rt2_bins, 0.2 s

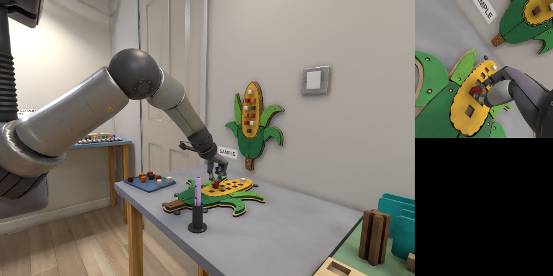R 588 -161 41, 0 0 -100, 100 -1 0, 5, tips 13 27 104, 13 51 105, 6 38 53, -8 36 47. Base. Camera 99 -676 286, 65 75 -13, 76 -65 2

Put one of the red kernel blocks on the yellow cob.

0 128 128 125 128 128 127 255 128 128 128 128 128 128 128 128 128 128 128 128 128 128 128
